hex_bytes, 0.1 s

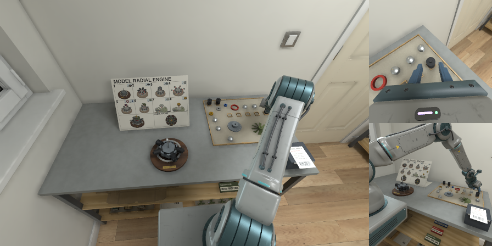R 515 683 743, 35 72 60, 86 0 -50, 41. Base. Head -5 48. Camera 768, 0 74 67, 100 0 0

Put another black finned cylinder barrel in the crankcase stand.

8008078068148107E89FD800800800800800
